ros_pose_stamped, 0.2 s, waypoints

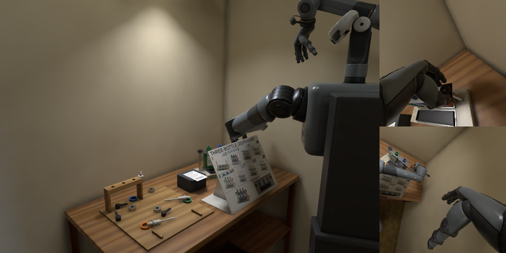R 387 117 691, -7 -39 -92, 89 39 -23, 96, tips 17 -13 122, 29 106 123, 6 107 125, -18 107 121. L 655 440 167, 0 1 -100, -46 -89 -1, 32, tips 17 -22 123, 26 -71 125, 6 -71 124, -13 -40 66. Base. Camera -967 267 653, 93 29 -23, 29 -96 -1
right_pose: {position: {x: 0.3867, y: 0.1168, z: 0.6907}, orientation: {x: 0.519, y: 0.830, z: -0.188, w: 0.078}}
right_gripper: {position: 0.0960}
right_thumb: {thumb_x: 0.0168, thumb_y: -0.0128, thumb_z: 0.1219}
right_index: {index_x: 0.0291, index_y: 0.1060, index_z: 0.1235}
right_middle: {middle_x: 0.0056, middle_y: 0.1070, middle_z: 0.1246}
right_ring: {ring_x: -0.0180, ring_y: 0.1068, ring_z: 0.1211}
left_pose: {position: {x: 0.6549, y: 0.4401, z: 0.1674}, orientation: {x: -0.972, y: 0.234, z: -0.001, w: 0.004}}
left_gripper: {position: 0.0321}
left_thumb: {thumb_x: 0.0166, thumb_y: -0.0222, thumb_z: 0.1234}
left_index: {index_x: 0.0257, index_y: -0.0708, index_z: 0.1246}
left_middle: {middle_x: 0.0056, middle_y: -0.0709, middle_z: 0.1242}
left_ring: {ring_x: -0.0131, ring_y: -0.0405, ring_z: 0.0664}
base: {forward: 0.0000, left: 0.0000, turn_left: 0.000}

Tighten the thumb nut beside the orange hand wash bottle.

right_pose: {position: {x: 0.3870, y: 0.1168, z: 0.6905}, orientation: {x: 0.519, y: 0.830, z: -0.188, w: 0.078}}
right_thumb: {thumb_x: 0.0168, thumb_y: -0.0127, thumb_z: 0.1219}
right_index: {index_x: 0.0291, index_y: 0.1059, index_z: 0.1235}
left_pose: {position: {x: 0.6544, y: 0.4385, z: 0.1682}, orientation: {x: -0.999, y: 0.036, z: 0.004, w: 0.008}}
left_gripper: {position: 0.0318}
left_thumb: {thumb_x: 0.0167, thumb_y: -0.0215, thumb_z: 0.1234}
left_index: {index_x: 0.0255, index_y: -0.0709, index_z: 0.1246}
left_middle: {middle_x: 0.0056, middle_y: -0.0704, middle_z: 0.1242}
left_ring: {ring_x: -0.0133, ring_y: -0.0405, ring_z: 0.0669}
